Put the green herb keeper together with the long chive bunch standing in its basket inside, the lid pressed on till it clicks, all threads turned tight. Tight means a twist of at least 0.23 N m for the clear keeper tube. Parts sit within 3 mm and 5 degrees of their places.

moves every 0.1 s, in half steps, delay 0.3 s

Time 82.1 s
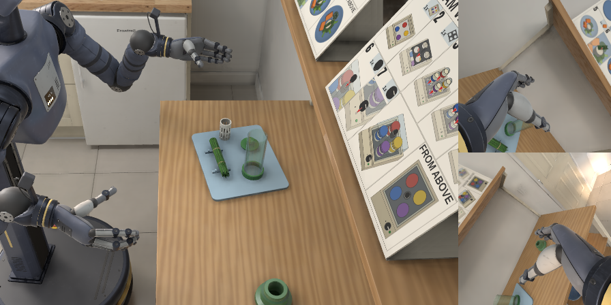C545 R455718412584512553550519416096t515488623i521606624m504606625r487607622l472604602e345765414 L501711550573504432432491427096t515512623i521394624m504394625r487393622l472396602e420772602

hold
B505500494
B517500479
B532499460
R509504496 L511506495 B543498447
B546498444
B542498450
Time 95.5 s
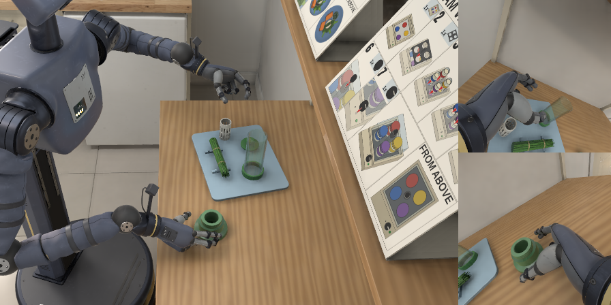C545 R496785455557553563574500432096t515491624i523606624m506602625r490541564l478540558e376778421 L518749554539542418410498456061t515491624i524415626m506415625r490460566l479461559e421753633

R488450452495480503500 L467556558519508506500e455444520
R493458463497484502500 L474544543515506507500e466472507
R496470473498490501500l500499500 L482530530511504505500e474492498
R498484487498494501500 L492514516e486498498
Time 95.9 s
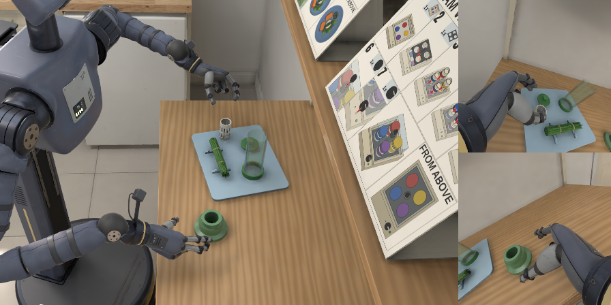C545 R490776444550556566580500440096t515491624i523602625m506602625r490541565l479540559e372764401 L510762568531556423407500463062t515492624i524415626m506415625r490460566l479461559e407737641

Le496502498
hold
hold
L505508487
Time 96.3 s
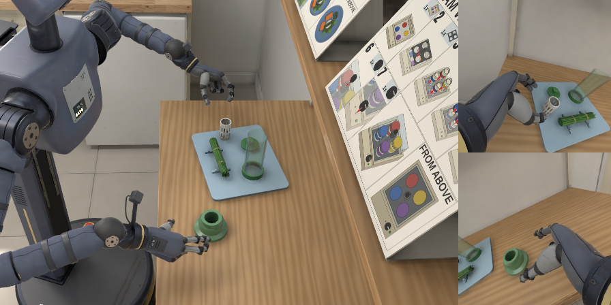C545 R489770439545557568584500445095t515491624i523601626m506602625r490540566l479539559e372751390 L507768574528561426406500465062t515492624i524415626m506415625r490460566l479461559e401734642

L511518470
L516526457
L519530450
L517530451
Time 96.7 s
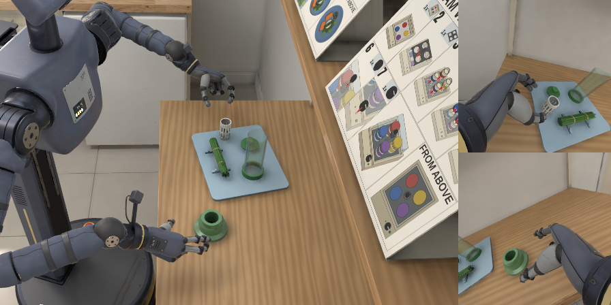C545 R489770439545558569584500446095t515491624i523601626m506602625r490540566l478539559e373751390 L507769572527561426406500465062t515492624i524415626m506415625r490460566l479461559e402735641

L516526457
L513522466
L509516474
L502508486
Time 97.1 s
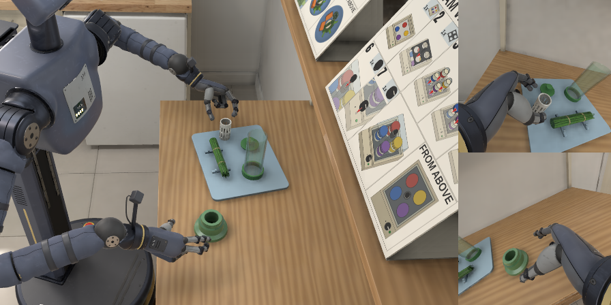C545 R490771439545558568584500446095t515491624i523601626m506602625r490540566l478539559e373751390 L511775562527561426406500465062t515492624i524415626m506415625r490460566l479461559e408747636

hold
L500500500
hold
Lt500495500i500503500m500504500
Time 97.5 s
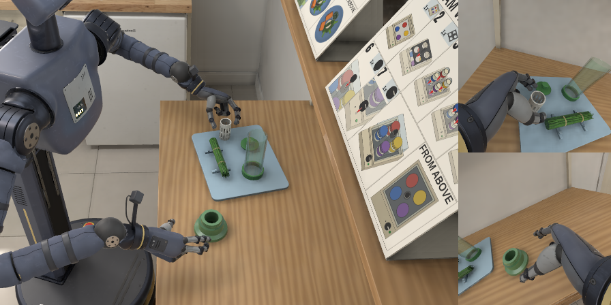C545 R490771439545558569584500446095t515491624i523601626m506602625r490540566l478539559e373751390 L513778557527561426406500465062t515492624i524415626m506415625r490460566l479461559e411754632

Li500504500m500505500
Lt500495500i500504500m500505500
Lt500496500i500505500m500505500
Lt500496500i500505500m500505500
Lt500496500i500505500m500505500
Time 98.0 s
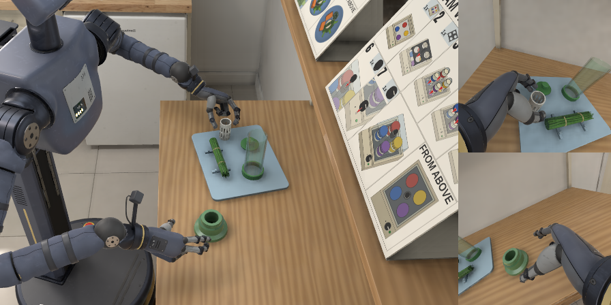C545 R490771439545558569584500446095t515491624i523601626m506602625r490540566l478539559e372751390 L513778557528561426406500465054t515488624i524418626m506419625r490460566l479461559e411754632

Lt500496500i500506500m500505500
Lt500496500i500506500m500505500
Lt500496500i500506500m500505500
Lt500496500i500506500m500505500
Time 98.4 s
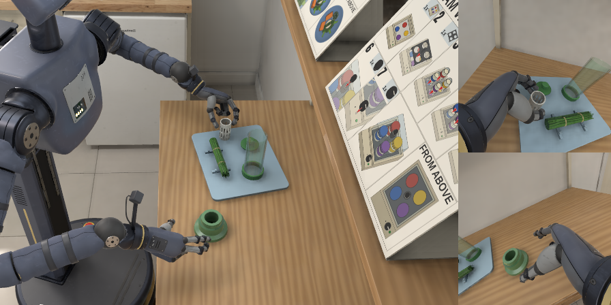C545 R489770439545558569584500446095t515491624i523601626m506602625r490540566l478539559e372751390 L513778557528561426406500465044t515483624i524424626m506425625r490460566l479461559e411754632

Lt500496500i500506500m500505500
Lt499500500i500504500m500505500
Lt500496499i500502499m500501499r500500499
Lt500489498i499504498m500503498r500500497l500500498
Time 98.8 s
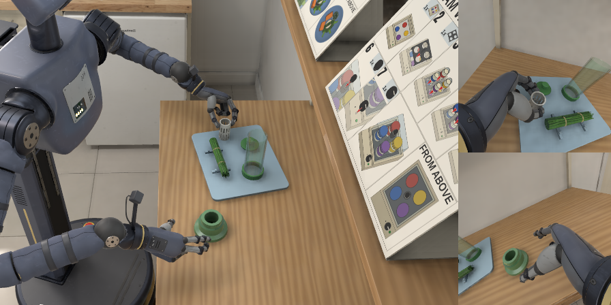C545 R489770439545558569584500446095t515491624i523601626m506602625r490540566l478539559e372751390 L513778557528561426406500465034t515480625i524431626m506431626r490460566l479461559e411754632

Lt501483497i499506498m500504498
Lm500506498r500500497l501500497
Lt501485497i499508498m500507498r500500497
Lr500500497l501499497
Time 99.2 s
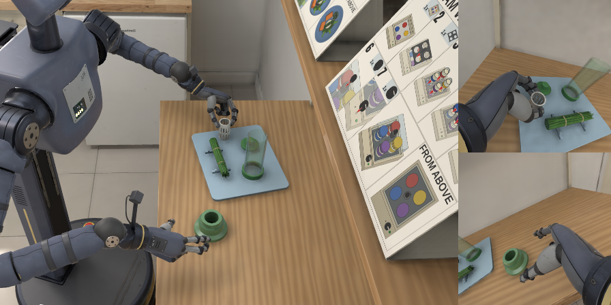C545 R489770439545558569584500446095t515491624i523601626m506602625r490540566l478539559e372751390 L513778557527561426406500465032t515479624i524432625m506432625r490460565l479461558e411754632

Lr500500497
hold
Lr500499497l500500498
L500496500
L500478500
L499458496500502500500r499499498l500499498
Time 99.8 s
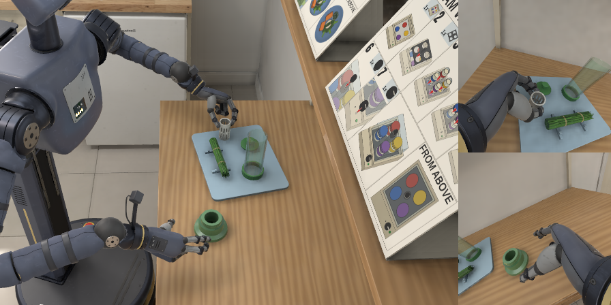C545 R489770439545558569584500446095t515491624i523601626m506602625r490540566l478539559e372751390 L513778557527561426406500465031t515478624i523432625m507432625r490460560l479460554e411754632

L499452471500504500500e532492507
L497456443500504500500e546514489
L495464420500506500500r500498499l500499499
L493468407500508500500
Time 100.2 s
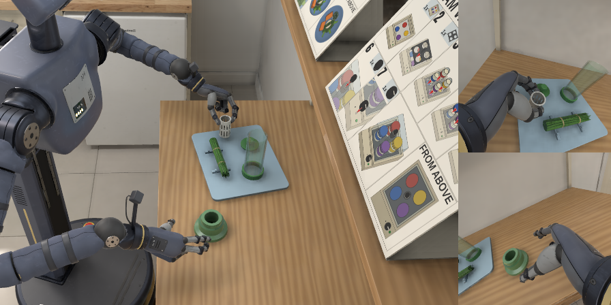C545 R489770439545558569584500446095t515491624i523601626m506602625r490540566l478539559e372751390 L513774557527561426406500466031t515478624i523432625m507432625r490459557l479460552e412753633

L491470401500508500500
L491472401500508500500
L493474400500508500500
L493476400500510500500
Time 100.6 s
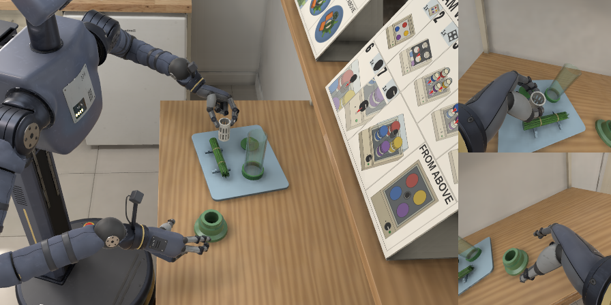C545 R489771439545558568584500446095t515491624i523601626m506602625r490540566l478539559e373751390 L512766541524561425405500470031t515478624i523432625m507432625r490457556l478458551e424759628

L492480398500510500500e564536411
L490486399500508500500e557530408
L489490398500508500500e547526403
L490494396500508500500e538522402
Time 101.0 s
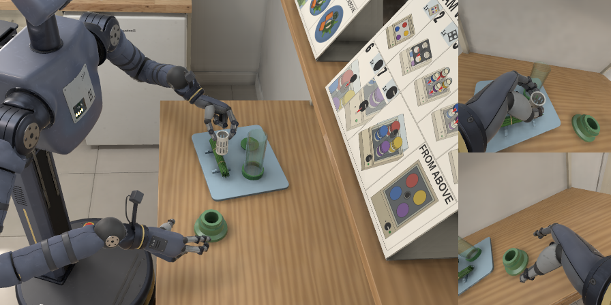C545 R489770439545558568584500446095t515491624i523601626m506602625r490540566l478539559e373751390 L510760520519561423403500476031t515478624i523432625m507432625r490457556l478458550e439770611

L489498395500508500500e532516404
L489502395498508501500e526512408
L491504394498510501500e520506410
L489508395500510500500e529494423
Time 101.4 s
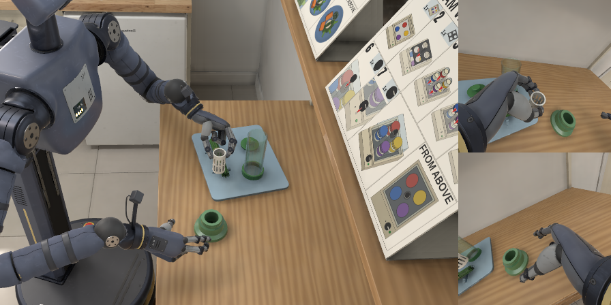C545 R490770439545558568584500446095t515491624i523601626m506602625r490540566l478539559e373751390 L508758497515561422402500481031t515478624i523432625m507432625r490457556l478458550e449776590

L491510404500508500500e542480448
L493516421500506500500e546474468
L495526455e522486489
L498532487e499502506
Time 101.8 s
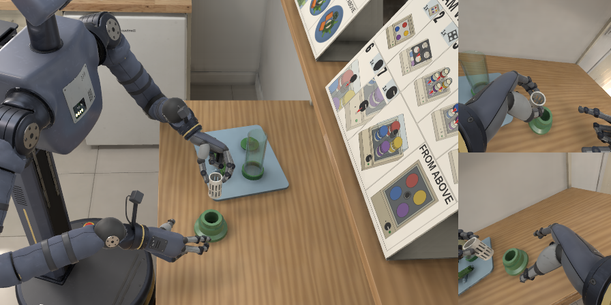C545 R489770439545558568584500446095t515491624i523601626m506602625r490540566l478539559e373751390 L506759477510561422401500487031t515478624i523432625m507432625r490457556l478458550e455777571

L500522500
L500510503
hold
hold
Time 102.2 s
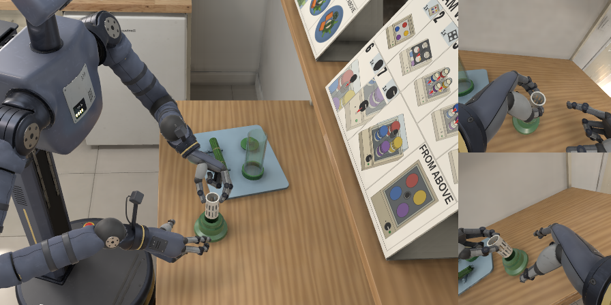C545 R490771439545558569584500446095t515491624i523601626m506602625r490540566l478539559e372751390 L505764463507562422400500491031t515478624i523432625m507432625r490457556l478458550e461774567

L500506500503500500500
L501514502t502485497m499507498
L500520500503500500500
L500526500
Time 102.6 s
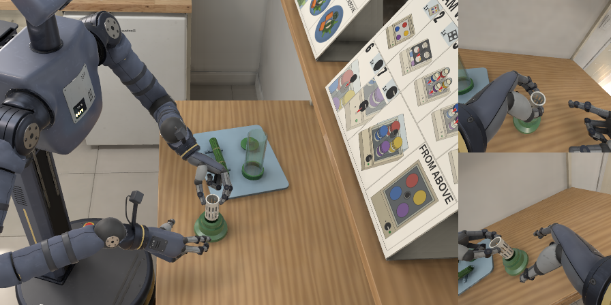C545 R490771439545558569584500446095t515491624i523601626m506602625r490540566l478539559e373751390 L505765463507561421400500491031t515478624i523432625m507432625r490457556l478458550e460775568

L500534500
L498546501
L497552500t498487497
L500534500e491504511
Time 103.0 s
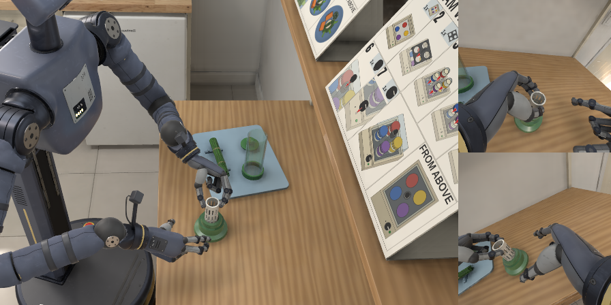C545 R489770439545558569584500446095t515491624i523601626m506602625r490540566l478539559e373751390 L505769463507563422400500491030t517478624i523432625m506432625r490457556l478458550e459775568

L498518501
L500506500
hold
hold
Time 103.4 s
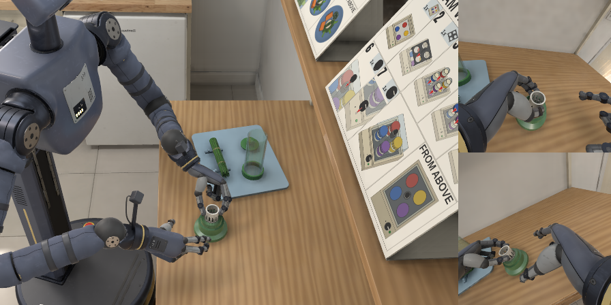C545 R490771439545558569584500446095t515491624i523601626m506602625r490540566l478539559e373751390 L505778463507563423400500491030t516478624i523432625m506432625r490457556l478458550e456777571

Lt500489498i500505499m500505499
Lt500496500i500502500m500502500
Lt500501500i500499500m500499500
Lt500502500i500498500m500498500
Lt500503500i500496500m500496500
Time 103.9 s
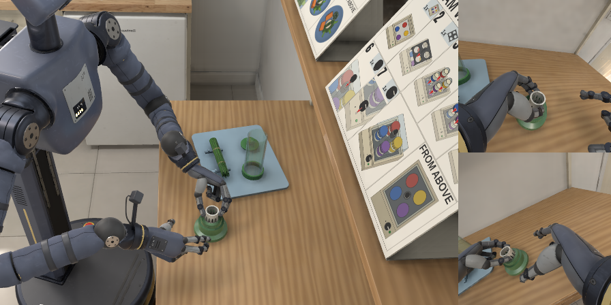C545 R489770439545558569584500446095t515491624i523601626m506602625r490540566l478539559e372751390 L505778463507563423400500491030t516478624i524432625m506432625r490457556l478458550e456777571

Lt500503500i500495500m500495501
Lt500507500i500491500m500488501r500502504l500502504
Lt499504500m500487501r500501504l500501503
Lm500488500r500502507l501502506
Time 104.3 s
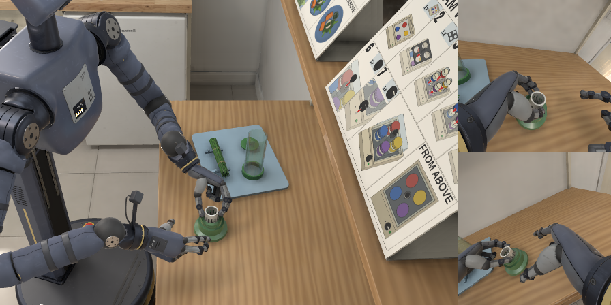C545 R489770439545558569584500446095t515491624i523601626m506602625r490540566l478539559e372751390 L505778463507563423400500491036t516482625i524429625m506431624r490457556l478458550e456777571

Lm500495500l501501503
L500498500m500502500r500500503l500500502
Lr500500502l500500502
Lm500503500r500500502l501501502
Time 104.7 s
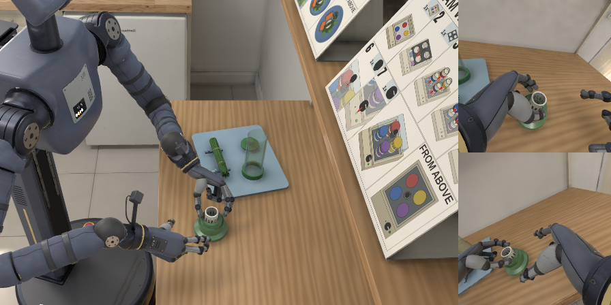C545 R490771439545558569584500446095t515491624i523601626m506602625r490540566l478539559e372751390 L505779463507563423400499491052t515486625i524421625m506417625r490459562l479460556e456777571

L500498500l501501503
L500496503r500500502
L498490521
L496484542
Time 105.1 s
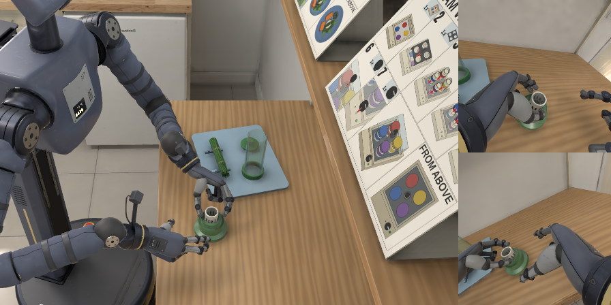C545 R489770439545558569584500446095t515491624i523601626m506602625r490540566l478539559e373751390 L505779463507563423400499491050t515486625i524421625m506420625r490459565l479461558e456777571

L495476562503500500500
L496472574507498500500e507486559
L496478567516496498500e514484541
L498486553526492499500e522484514
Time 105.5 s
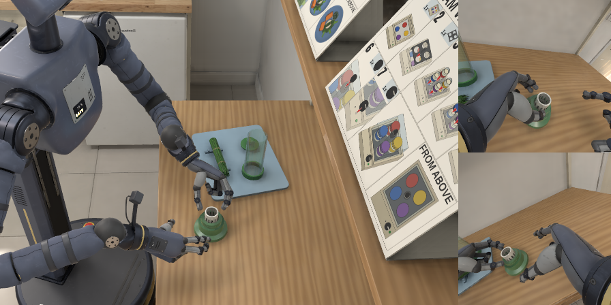C545 R489771439545557569584500446095t515491624i523601626m506602625r490540566l478539559e373751390 L504776469507563423400499491050t515486625i524421625m506420625r490459566l479461560e455777575

L501492539533490499500
L503494532535490497500
L502496530533490499500
L502496530534490500500
